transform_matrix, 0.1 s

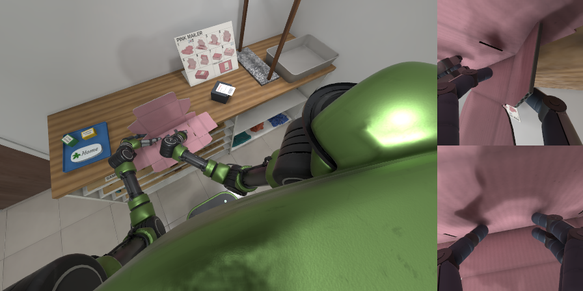R 597 -12 822, 69 11 -71, -5 99 10, 59, tips 0 -39 145, 12 37 146, -12 37 147. L 648 125 847, 44 -70 -57, 82 57 -7, 45, tips 0 8 147, 12 -32 146, -12 -76 146. Base. Camera 83 -28 1594, 38 -21 -90, -48 -87 0
right matrix: -0.721 -0.052 0.691 0.597 0.032 0.994 0.108 -0.012 -0.692 0.100 -0.715 0.822; gripper: 0.059; thumb: 0.000 -0.039 0.145; index: 0.012 0.037 0.146; middle: -0.012 0.037 0.147
left matrix: -0.371 0.820 0.436 0.648 0.433 0.568 -0.700 0.125 -0.821 -0.071 -0.566 0.847; gripper: 0.045; thumb: 0.000 0.008 0.147; index: 0.012 -0.032 0.146; middle: -0.012 -0.076 0.146
base: 0.000 0.000 0.000

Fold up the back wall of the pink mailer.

right matrix: -0.728 -0.055 0.683 0.597 0.040 0.992 0.122 -0.014 -0.684 0.116 -0.720 0.811; gripper: 0.068; thumb: 0.000 -0.048 0.146; index: 0.012 0.038 0.147
left matrix: -0.329 0.745 0.580 0.643 0.533 0.654 -0.538 0.119 -0.779 0.132 -0.612 0.834; gripper: 0.031; thumb: 0.000 0.005 0.146; index: 0.012 -0.031 0.146; middle: -0.012 -0.076 0.145
